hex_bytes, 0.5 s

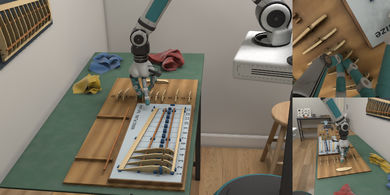R -54 803 1604, 0 100 0, -99 0 16, 3, tips 0 -9 148, 113 -37 129, 6 8 151, -7 8 150, -108 -36 133. Base. Camera 840, -2 46 89, 100 5 0

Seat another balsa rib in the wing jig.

9127925C37FD7FE6B1FFF80084B7C178D8268607DD7D57B281B7E17B7885833881800800800
